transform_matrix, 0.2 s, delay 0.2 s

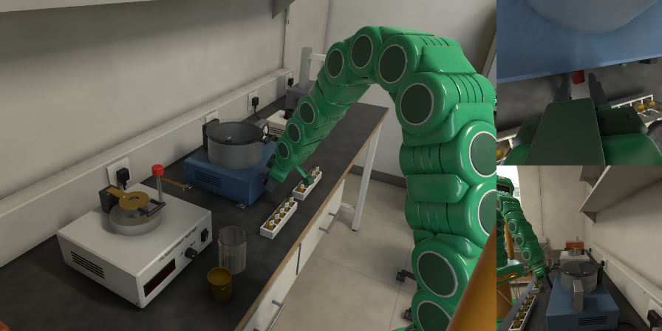R 716 96 45, 50 10 -86, 68 -67 32, 35. Camera -209 438 653, 84 -24 -49, -26 -97 2
matrix: 0.537 0.676 0.505 0.716 0.740 -0.665 0.103 0.096 0.405 0.318 -0.857 0.045; gripper: 0.035

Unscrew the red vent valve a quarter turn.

matrix: 0.537 0.675 0.505 0.718 0.739 -0.665 0.103 0.097 0.405 0.318 -0.857 0.040; gripper: 0.014
